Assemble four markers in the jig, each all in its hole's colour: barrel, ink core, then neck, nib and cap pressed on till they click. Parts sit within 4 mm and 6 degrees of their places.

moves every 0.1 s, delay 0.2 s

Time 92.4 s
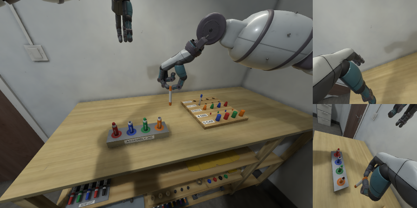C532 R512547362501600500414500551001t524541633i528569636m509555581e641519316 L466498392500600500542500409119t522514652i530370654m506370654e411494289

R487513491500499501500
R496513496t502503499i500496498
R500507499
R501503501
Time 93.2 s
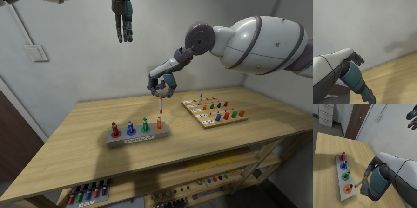C532 R505553357500600500413500550001t525540633i527569636m509555581e638519319 L466498392500600500541500409119t522514652i530370654m506370654e411494289

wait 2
R498502498
R497504495
R496506493
R496507493
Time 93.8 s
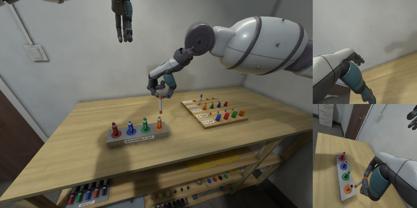C532 R504554356500600500413500550001t525540633i527569636m509555581e638519319 L466498392500600500541500409119t522514652i530370654m506370654e411494289

R497507495
R499507497
R500507499
R500507500
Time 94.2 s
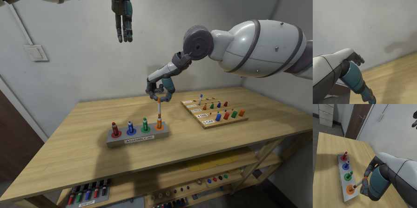C532 R503557354500600500413500550001t525540633i527569636m509555581e638519319 L466498392500600500541500409119t522514652i530370654m506370654e411494289

R500505500
hold
hold
hold
